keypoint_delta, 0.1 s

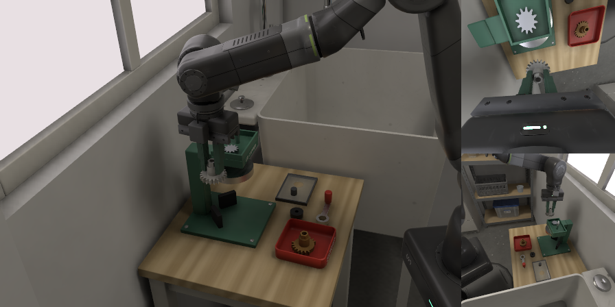R -73 545 837, 0 100 0, 88 0 -48, 21. Camera 761, -4 53 85, 100 7 0

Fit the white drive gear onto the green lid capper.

R512458528520501492482501511
